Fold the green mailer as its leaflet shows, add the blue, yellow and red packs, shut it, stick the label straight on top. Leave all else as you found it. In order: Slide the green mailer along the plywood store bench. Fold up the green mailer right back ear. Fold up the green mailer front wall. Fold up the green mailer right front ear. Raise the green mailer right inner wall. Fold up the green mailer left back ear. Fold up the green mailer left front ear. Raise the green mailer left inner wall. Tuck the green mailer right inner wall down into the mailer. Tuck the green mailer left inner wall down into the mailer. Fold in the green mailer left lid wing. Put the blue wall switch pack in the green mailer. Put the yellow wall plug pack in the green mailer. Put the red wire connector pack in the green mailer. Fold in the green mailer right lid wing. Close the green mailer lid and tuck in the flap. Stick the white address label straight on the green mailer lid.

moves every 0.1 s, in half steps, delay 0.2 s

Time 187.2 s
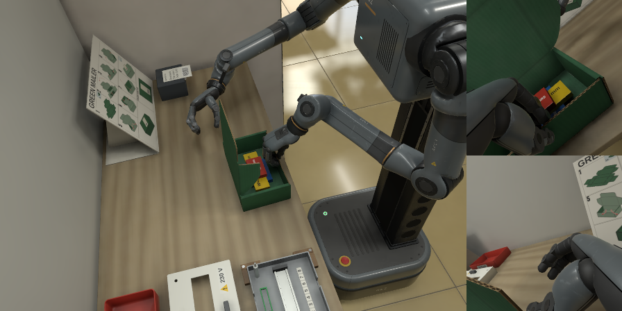C549 R454714470519542411403495477044t517516623i526577625m506577625r485578621e546675553 L505730444499600500599501517000t517460622i524447624m506448624r487449620e598694390

R545502482
R538498471
R528492459t501496501
R514486451t502495501
R505482448
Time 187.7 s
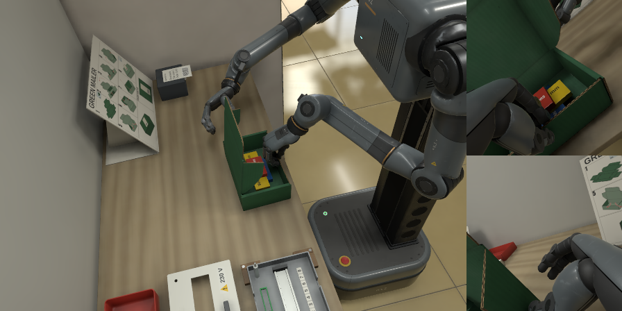C549 R465713467519542411403495477042t515519623i526577625m506577625r485578621e554673559 L506730444499600500599501517000t516460622i524447624m506448624r487449620e598694390

R497480449t503496500
R493484461
R493494479t503500500
hold
R496502499t502502500
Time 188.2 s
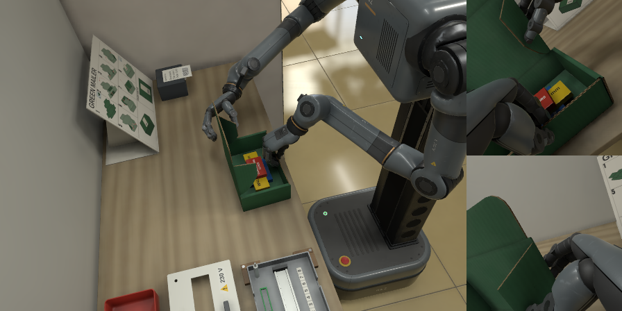C549 R468709455519542411403495476048t517513624i526577625m506577625r485578621e550671559 L505730444499600500599501517000t516460622i524447624m506448624r487449620e598694390

Rt501503500
Rt500501500i499494500m500495500r500495500
R496502497t499500500
Ri499494500m500495500r500495500
R497500496i499494500m500495500r500495500
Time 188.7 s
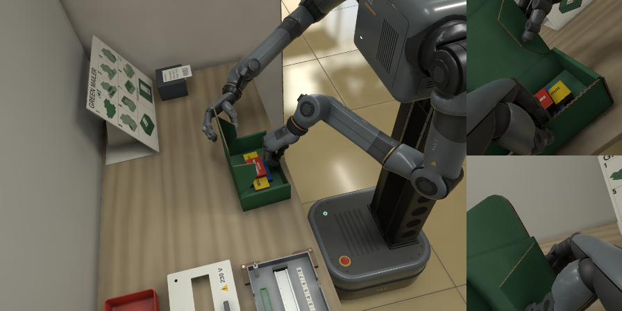C549 R468709455519542411403495477045t517514624i526574625m506575625r485576621e549671558 L505730444499600500599501517000t516460622i524447624m506448624r487449620e598694390

Ri499494500m500495500r500495500
R497502496i499494500m500495500r500495500
R497502496i499494500m500495500r500495500
R497502496i499494500m500495500r500495500
R497502496i499493500m500495500r500494500
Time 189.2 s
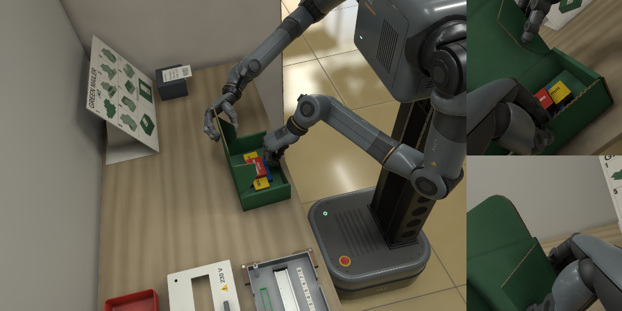C549 R468708454519542411403495477037t516513624i525566625m506568625r485569621e549671558 L505730444499600500599501517000t516460622i524447624m506448624r487449620e598694390

R497502494i500499499m500495500r500494500
Rm500495500r501494500
R499500496m500495500r501494500
R497500496m500495500r501494500
R497500496t501511499i500497499m500498499r500497500
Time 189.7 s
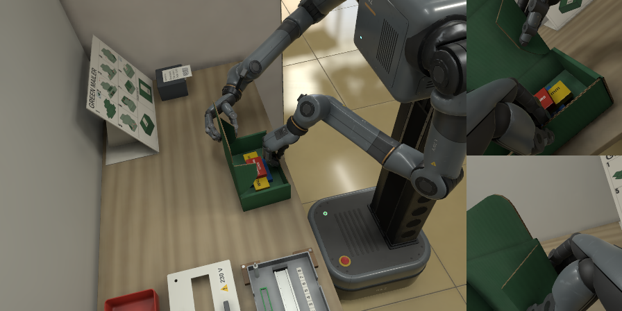C549 R467708453519542411403495477032t516512624i525561625m506560625r486560621e548671558 L505730444499600500599501517000t516460622i524447624m506448624r487449620e598694390

Rt503526496i499490497m500496497r500496499
R499500496t504539490i499483494m500492496r500495498
R499502496t504535489i499483493m500490495r501493497
R497502496t502525490i499483493m500487495r501492497
Rt502519493i499485494m500489496
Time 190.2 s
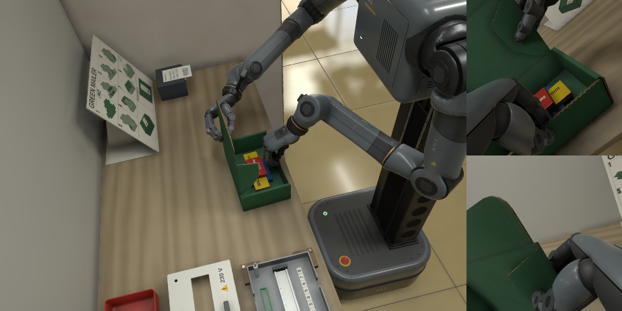C549 R468708452519542411403495477003t517534621i524553622m506554623r487554621e548672557 L505730444499600500599501517000t516460622i524447624m506448624r487449620e598694390

R499500496t503522491i499483493m500488496
Rt503523490r501493497
R499502494t503527489i498481492m500486494
hold
hold
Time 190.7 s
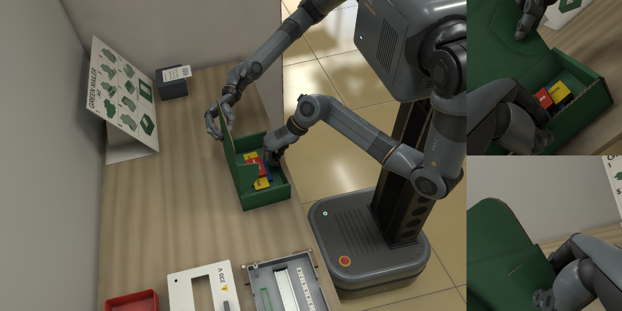C549 R467708452519542411403495477002t517533621i524551623m506551624r487551620e548672557 L505730444499600500599501517000t516460622i524447624m506448624r487449620e598694390

hold
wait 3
R501504496t501515496i499491496m500494497r500497499
R502504500t501500500i500499500m500499500r500499500e497494506
R502504502t500499500i500501500m500501500r500501500
R499506504t500499500i500502500m500502500r500502500
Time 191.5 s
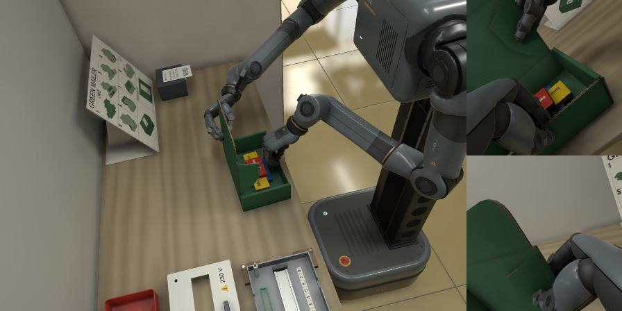C549 R467708452519542411403495477002t516531622i524549623m506550624r487550620e548672557 L505730444499600500599501517000t516460622i524447624m506448624r487449620e598694390

R499506506t500499499i500502499m500502499r500503500
R497506510t500498500i500503500m500503500r500503500
R496506512t500493500i501514500m500510500r499510500
R496504512t500487501i502521500m500525501r499514500
R497504508t501482501i502525500m500522499r498517500
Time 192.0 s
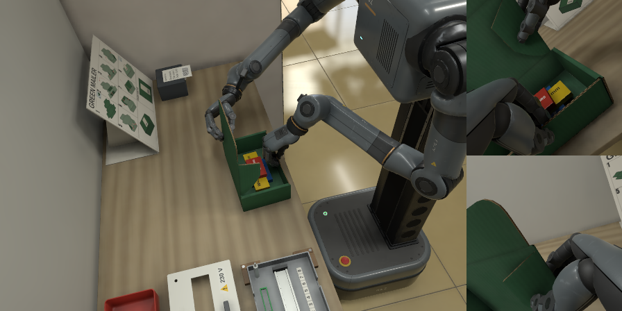C549 R468708453519542411403495476012t516526622i524554624m506554625r487555621e548671558 L505730444499600500599501517000t516460622i524447624m506448624r487449620e598694390

R497504508t501483500i501514501m500515499r499511500
R499502524i500505501m500504500r499510500
R499498540t500494499
R497496552t500503500m500499500
R493494556t500507501i500499500
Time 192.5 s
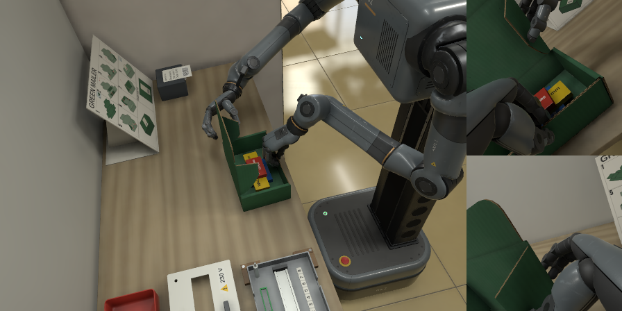C549 R468709458519542411403495477057t517505623i526578625m506578625r485575621e549670560 L505730444499600500599501517000t516460622i524447624m506448624r487449620e598694390

R490494559t500509501
R489494557t500508500
R491498535t500506500
hold
hold
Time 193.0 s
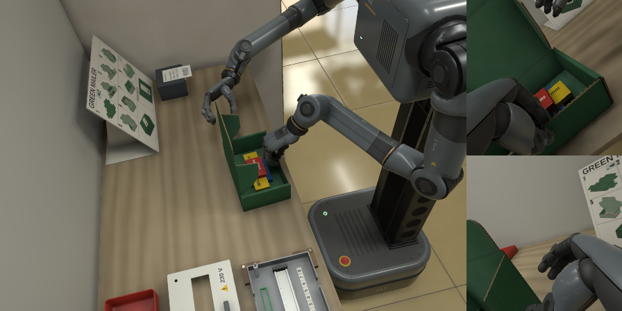C549 R466707473519542411403495477047t517514623i526577625m506577624r485577621e556668564 L505730444499600500599501517000t516460622i524447624m506448624r487449620e598694390

hold
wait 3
R494504501
hold
hold
hold
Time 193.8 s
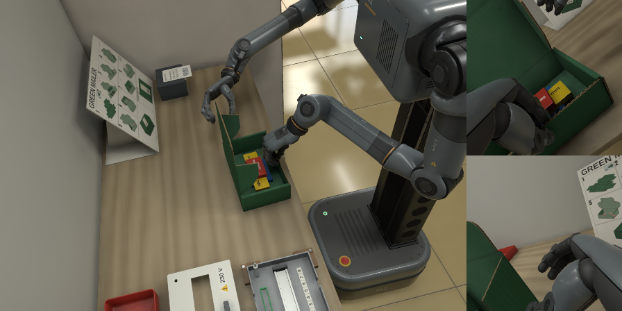C549 R466707473519542411403495477044t517516624i526577625m506577624r485577621e556668564 L505730444499600500599501517000t516460622i524447624m506448624r487449620e598694390

R478462501510500501500 L504518501t502483493i499510496m500506498r500501499
R460426501520500503500 L506510501t500501500i500501500m500501500r500501500
R459422487528500506500 L506504501500498498500i500499500m500499500r500499500e501498496
R470438468533500506500 L506498501t500501500i500499500m500498500r500498500
R475446456535500507500 L504494501t500501500i500498500r500497500
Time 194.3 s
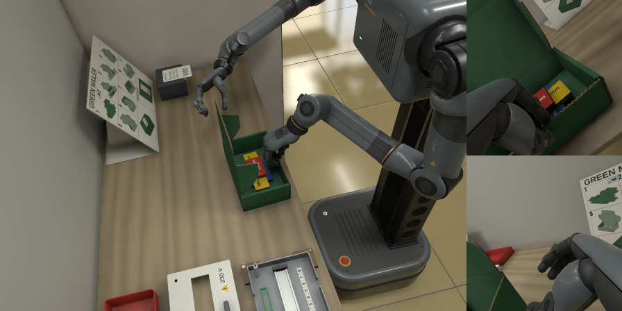C549 R461697473519551416403496476044t517516624i526577625m506577624r485577621e550661568 L506730444499600500599501517000t516462623i524446624m506447624r487448620e598694390

R478450453535500507500 L502488500t500502499i500498499m500498499r500497500
R472452452535500509500 L500468500t500509500i501491500m500490500r499491500
R467452447535500509500 L500450498500502500500t500513501i501485500m500485500r499488500
R476454440535502507500 L497454492498512500500i501488500
R491456430535502507500 L496470485496522501500i501494500r499491501
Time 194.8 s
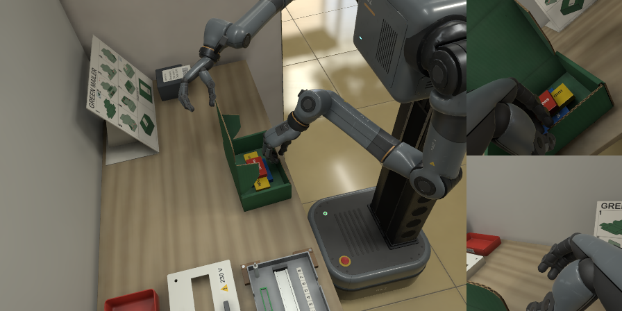C549 R453684462514577437403497475044t517516624i526577625m506577624r485577621e535652565 L506724445500600500598500518012t516468623i525439624m506440624r486441620e598694391

R506460424535500507500 L497488479496528501500
R516464423535500509500 L495496477498534502500
R520470426535500509500 L495500477498536502500
R522476424537500507500 L495502477496536503500
R526488425537500507500 L497504475496534503500
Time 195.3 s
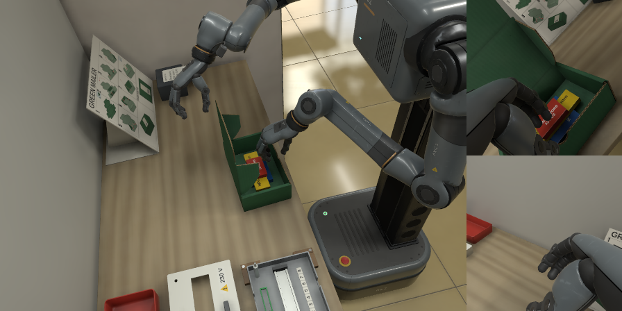C549 R452674444507594466403499476044t517516624i526577625m506577624r485577621e516650548 L505719440498600497600502493030t516476624i526430624m506430624r485430621e596692383

R530502423535500507500 L497502475498534502500e492474440
R535530430529500506500 L497500475498536502500
R536554444524500505500 L499500474498536502500
R522544471 L499502474496536501500
R507514493 L499500476496534503500
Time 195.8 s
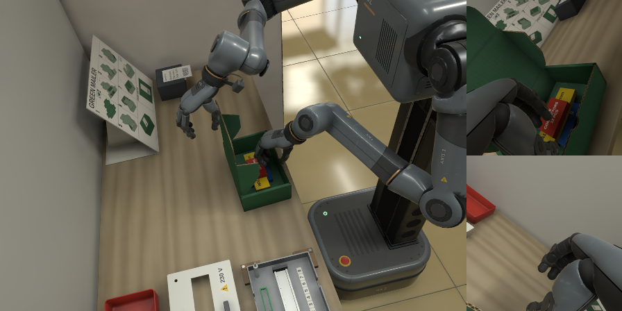C549 R459674427502600494403500476044t517516624i526577625m506577624r485577621e503645523 L504719434495600495593503464030t516476624i526430624m506430624r485430621e594686368

R499502504500500500500 L501500476497534504500
L503498474498534502500
L504498470496536501500
L504498470496536501500
R500500498 L506498471496534501500
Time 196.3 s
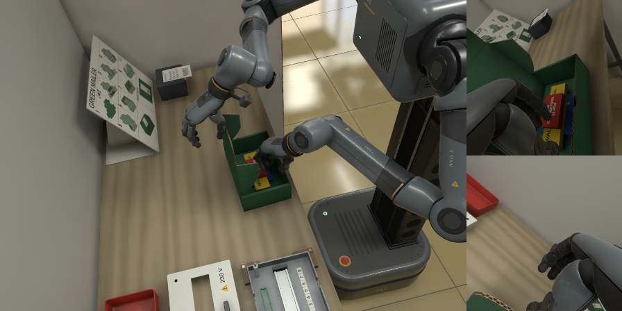C549 R462679424500600500403500476044t517516624i526577625m506577624r485577621e503646519 L504718426490599494574503433030t516476624i526430624m506430624r485430621e592676353

L506498472496534501500
L505498474498534502500
L506500472498536502500
L504504472496536501500
L500510472496532501500
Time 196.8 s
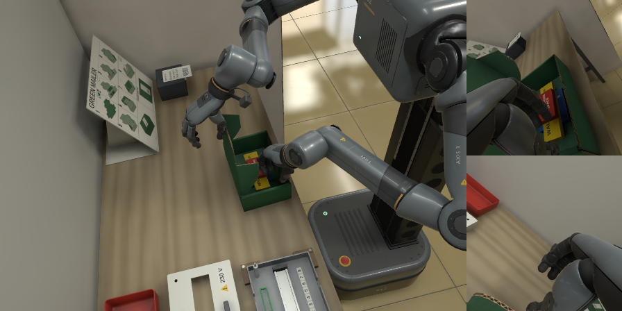C549 R462679424500600500403500476044t517516624i526577625m506577624r485577621e503646518 L505718420486599494550502414030t516476624i526430624m506430624r485430621e588662341

L498528482498522502500
L499544492500510500500
L500552498
L500548500500500500500
L500530502
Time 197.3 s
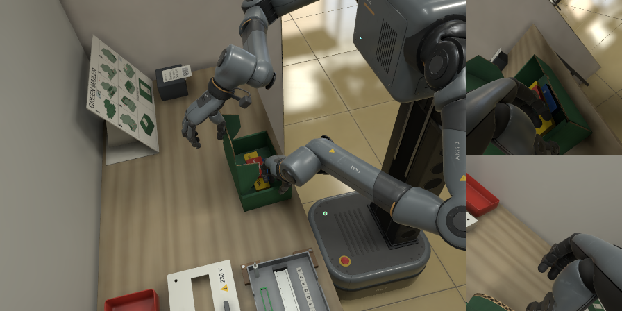C549 R462679423500600500403500476044t517516624i526577625m506577624r485577621e503646518 L505725414483598495528500404030t516476624i526430624m506430624r485430621e584655337

hold
L502500500
hold
hold
L500500500
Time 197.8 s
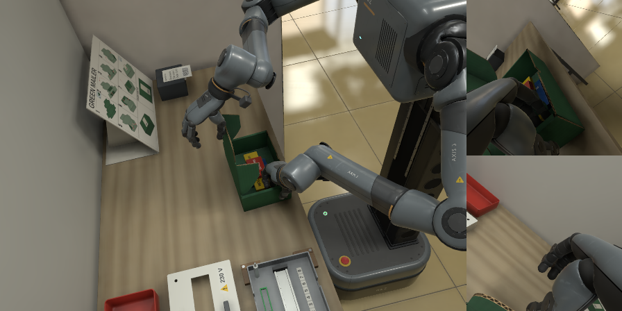C549 R462679423500600500403500476044t517516624i526577625m506577624r485577621e503646518 L505730414483598495528500404030t516476624i526430624m506430624r485430621e584658339

R502498500
R504498501
R502498500
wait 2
Lt501494500i500504500m500505500r500505500
hold
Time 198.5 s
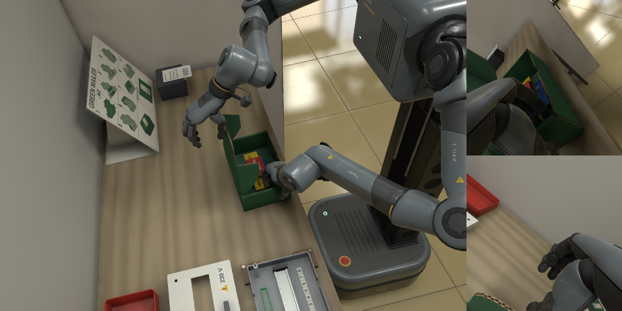C549 R462679423500600500403500476044t517516624i526577625m506577624r485577621e503646518 L505730414483598495528500404030t516476624i526430624m506430624r485430621e584658339

Lt500494500i500504500m500505500r500505500
Lt500496500i500504500m500505500r500505500
Lt500496500i500504500m500505500r500505500
Lt500496500i500504500m500505500r500505500
Lt500496500i500504500m500505500r500505500
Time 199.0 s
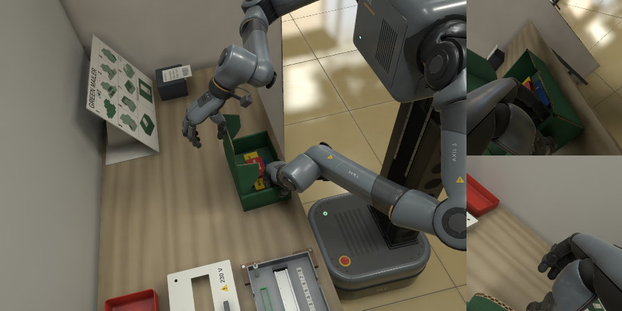C549 R462679423500600500403500476044t517516624i526577625m506577624r485577621e503646518 L505730414483598495528500404017t517469624i525436624m506437625r486437621e584658339

Lt500501500i500504500m500505500r500505500
Li500504500m500505500r500505500
Li500504500m500501500r500501500
Li500504500
Li500504500
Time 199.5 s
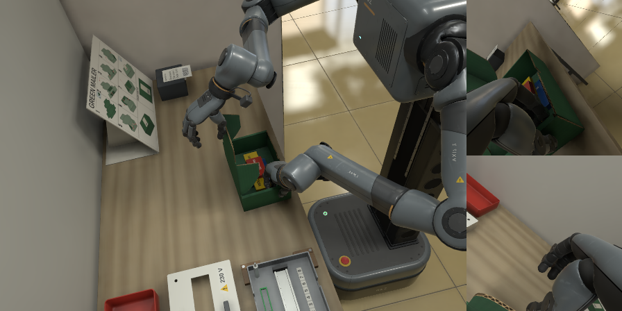C549 R462679423500600500403500476044t517516624i526577625m506577624r485577621e503646518 L505730414483598495528500404010t517469624i525442624m506444625r487443621e584658339

Li500505500
Lt500497500i500501500m500501500r500501500
Lt501484495i499507497m500505498r500503499
Lt503471489i499514493m500508496r500505498
Lt505464483i498520490m500511495r500506497
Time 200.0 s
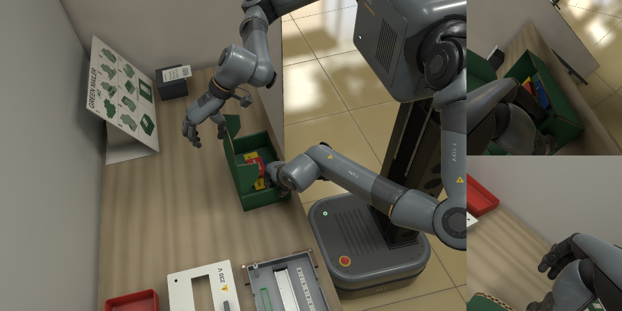C549 R462679424500600500403500476044t517516624i526577625m506577624r485577621e503646518 L505730414483598495528500404008t517469624i524445625m506443625r487443621e584658339

Lm500510495
Lm500511495
hold
Li498520490
hold
L498500500
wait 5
R512496504500498498500 L500504500
R533490508501498494500 L500508500
R547490512501500494500e500498512 L502514500
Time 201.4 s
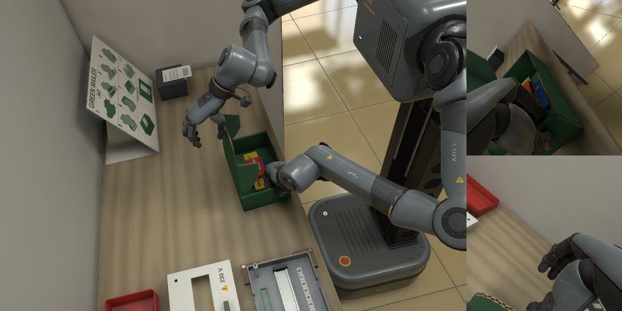C549 R462679423500600500403500476044t517516624i526577625m506577624r485577621e503646518 L505730414483598495528500404003t516466623i524446624m506445624r487444621e584658339

R551498513503500494500 L502518500
R549506514503500492500 L500520500
R547514512503500490500
R545520512503500490500 Lt506465483i498519491r500504499
R541526511504500488500t499499500
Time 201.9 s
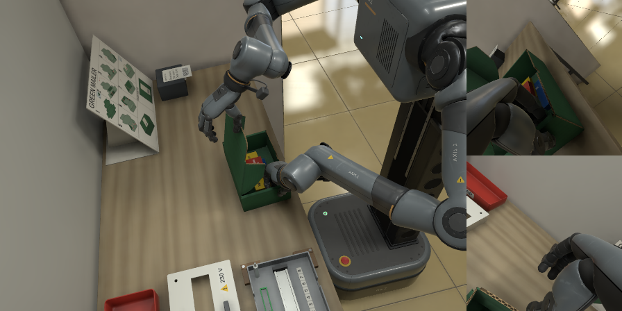C549 R474678426505600501403505475044t517517624i526577625m506577624r485577621e503647522 L505731414482598495528501404003t516466623i524447624m506446624r487445620e584659339

R535536511504500486500
R527548508504500484500t499495501 L500520500
R512558504505500480500t499493501 L500520500501500496500
R490558499505500476500t499493501
R471550494508500473500t500494500e497500479
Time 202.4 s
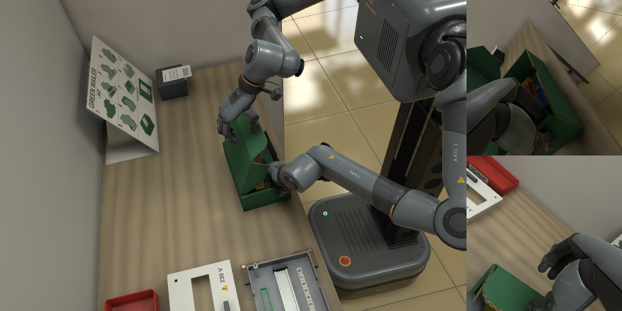C549 R485685429516599504404516476040t517521623i526577625m506577624r485577621e506652523 L505731414481598495528500404003t516466623i524447624m506446624r487445621e584659339

R451534490508500473500t500496500e488488468
R453518490505500480500
R471508494501500490500t500505500
Rt501509500
Rt501511500
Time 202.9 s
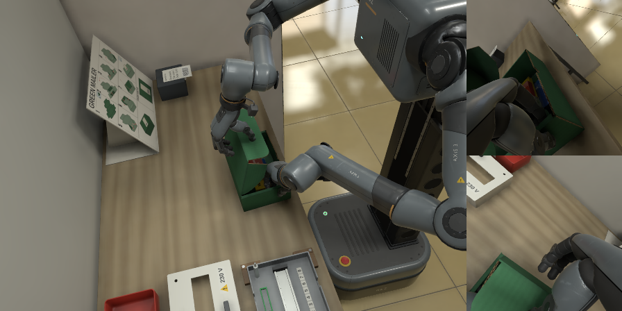C549 R480694428538592509411539478053t516507623i526577625m506577624r485577621e505652517 L505731414482598495528500404003t516466623i524447624m506446624r487445621e584659339

Rt501512500
Rt501513500
R492508499t501513500 L500520498
Rt502512499
Rt502511499
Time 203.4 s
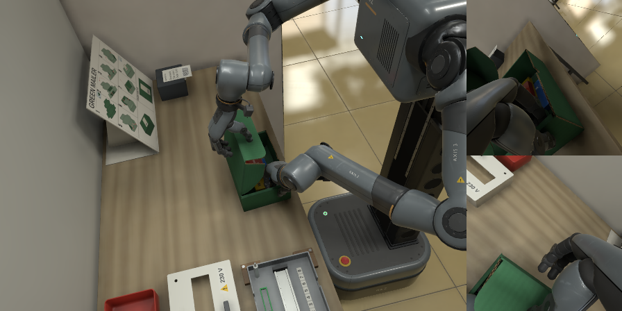C549 R479693428539592509411540477050t516511624i526577625m506577624r485577621e505651517 L505731414482598495528500404003t516466623i524447624m506446624r487445621e583659339

hold
hold
R486508498
R480512495
R476512495
